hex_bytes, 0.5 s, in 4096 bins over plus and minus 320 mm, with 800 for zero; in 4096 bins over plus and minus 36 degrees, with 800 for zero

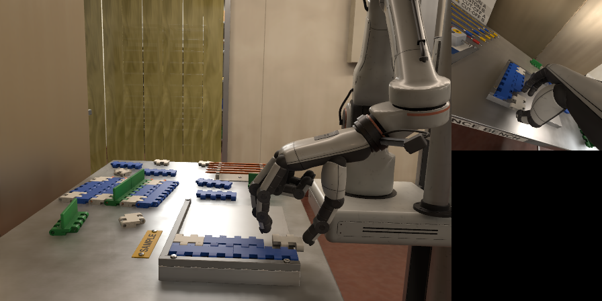R 112 259 672, -23 97 5, -96 -24 17, 54, tips 21 29 177, 34 104 178, 9 104 178, -14 58 93, -30 56 85. Base. Camera 315, 0 19 98, 100 -2 0

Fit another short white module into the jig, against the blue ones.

83283C80E7C486A65B9AE800800800800800800800800800800800800800800800800800800
